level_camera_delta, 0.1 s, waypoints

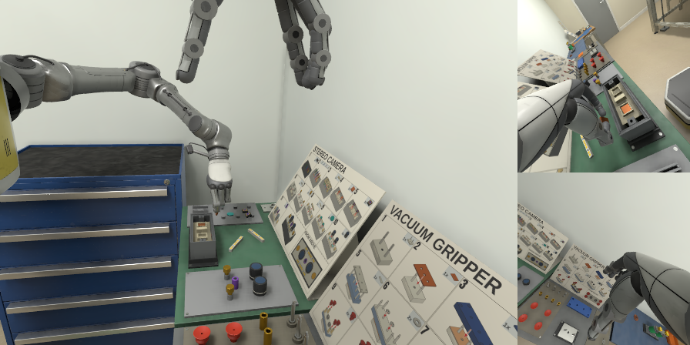R -10 10 341, 0 100 0, 98 0 19, 104, tips 9 -10 133, 25 112 135, 7 113 135, -11 113 131. L -111 423 881, 1 100 -2, -24 2 97, 5, tips 17 -37 123, 19 -66 124, 7 -49 68, -11 -47 61. Base. Camera 509, 1 32 95, 100 -4 0

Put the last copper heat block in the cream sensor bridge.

R500501501500500500500 L479496424499500500496t501489496i501511495m500500500r500500500 B501500500
